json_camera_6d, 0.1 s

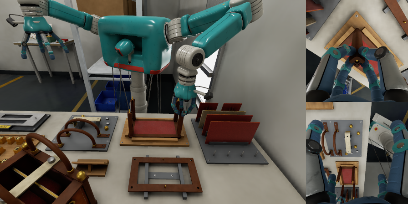R -424 -195 568, -2 85 52, 71 -36 61, 126, tips 0 -73 123, 72 0 123, 0 72 123, -72 0 123. L 117 39 566, -1 86 52, 1 52 -86, 11, tips 0 12 123, 12 0 123, 0 -13 123, -13 0 123. Base. Camera 1306, 3 -85 -53
{"right": {"position": [-0.424, -0.195, 0.568], "rotation": [-0.709, -0.384, 0.592, 0.705, -0.356, 0.613], "gripper": 0.126, "thumb": [0.000, -0.073, 0.123], "index": [0.072, 0.000, 0.123], "middle": [0.000, 0.072, 0.123], "ring": [-0.072, 0.000, 0.123]}, "left": {"position": [0.117, 0.039, 0.566], "rotation": [1.000, 0.003, 0.009, 0.006, 0.518, -0.856], "gripper": 0.011, "thumb": [0.000, 0.012, 0.123], "index": [0.012, 0.000, 0.123], "middle": [0.000, -0.013, 0.123], "ring": [-0.013, 0.000, 0.123]}, "base": [0.000, 0.000, 0.000]}

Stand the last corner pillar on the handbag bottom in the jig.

{"right": {"position": [-0.424, -0.195, 0.568], "rotation": [-0.709, -0.384, 0.592, 0.705, -0.356, 0.613], "gripper": 0.126, "thumb": [0.000, -0.073, 0.123], "index": [0.072, 0.000, 0.123], "middle": [0.000, 0.072, 0.123], "ring": [-0.072, 0.000, 0.123]}, "left": {"position": [0.117, 0.052, 0.573], "rotation": [1.000, 0.003, 0.010, 0.007, 0.516, -0.856], "gripper": 0.000, "thumb": [0.001, -0.005, 0.113], "index": [-0.013, 0.003, 0.106], "middle": [0.002, 0.009, 0.109], "ring": [0.008, 0.003, 0.110]}, "base": [0.000, 0.000, 0.000]}
